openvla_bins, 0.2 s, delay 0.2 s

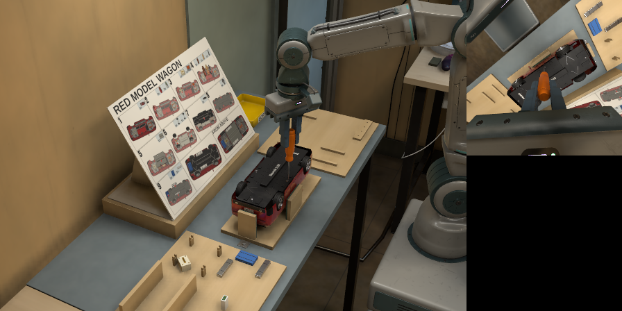R 128 -36 1399, 1 82 57, -86 30 -42, 17. Camera 983, -2 -82 -57

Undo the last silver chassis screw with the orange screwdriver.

129 128 128 129 203 180 1
